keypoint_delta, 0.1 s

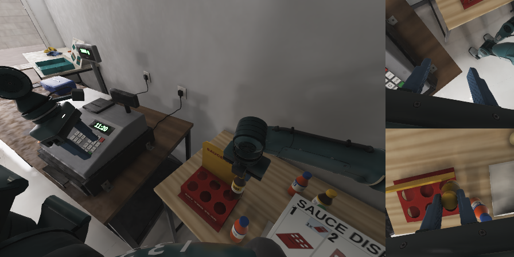R 157 419 280, 17 97 19, 76 0 -65, 25. L -300 321 308, 33 94 7, 17 2 -98, 61. Base. Camera 627, 0 64 77, 100 0 0

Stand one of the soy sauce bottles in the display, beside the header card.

R485519513504500496496500504 L500500500 B500500500
